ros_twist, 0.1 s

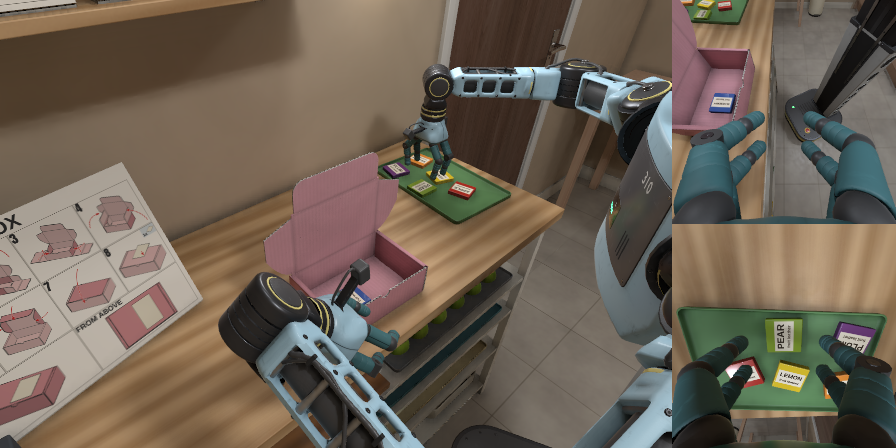R 466 -423 82, 0 0 -100, 87 -49 0, 73, tips 19 -45 131, 19 45 131, -19 45 131, -19 -45 131. L 409 214 166, -33 -63 -70, -89 46 0, 40, tips 19 28 131, 19 -28 131, -19 -28 131, -19 28 131. Base. Camera 309 592 659, 30 -73 -61, -93 -38 1

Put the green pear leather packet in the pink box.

right_twist: {linear: {x: 0.006, y: 0.006, z: -0.156}, angular: {x: 0.00, y: 0.00, z: 0.00}}
right_gripper: {position: 0.073}
right_thumb: {thumb_x: 0.000, thumb_y: 0.012, thumb_z: 0.000}
right_index: {index_x: 0.000, index_y: 0.000, index_z: 0.000}
right_middle: {middle_x: 0.000, middle_y: -0.010, middle_z: 0.000}
right_ring: {ring_x: 0.000, ring_y: 0.000, ring_z: 0.000}
left_twist: {linear: {x: 0.000, y: 0.000, z: 0.000}, angular: {x: 0.00, y: 0.00, z: 0.00}}
left_gripper: {position: 0.040}
left_thumb: {thumb_x: 0.000, thumb_y: 0.000, thumb_z: 0.000}
left_index: {index_x: 0.000, index_y: 0.000, index_z: 0.000}
left_middle: {middle_x: 0.000, middle_y: 0.000, middle_z: 0.000}
left_ring: {ring_x: 0.000, ring_y: 0.000, ring_z: 0.000}
cmd_vel: {linear: {x: 0.000, y: 0.000}, angular: {z: 0.00}}
